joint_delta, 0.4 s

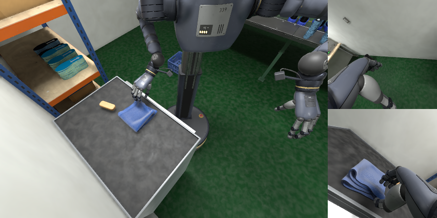R joints -65 12 -5 141 -58 -53 84, 205 -328 60, 25 -23 -94, 69 -63 34, 40, tips 15 19 124, 21 74 126, 4 74 125, -12 75 122, -28 77 110. L joints 94 68 -108 130 45 -64 75, 470 249 202, 0 0 -100, -100 0 0, 96, tips 15 12 123, 21 -106 124, 4 -106 125, -13 -107 122, -28 -104 102. Torso joints 921. Camera 714 -218 727, -54 1 -84, 5 100 -3

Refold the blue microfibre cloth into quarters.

R542504495498531476462501t500500500i500501500m500500500r500500499l500500500 L499498500498500501500500
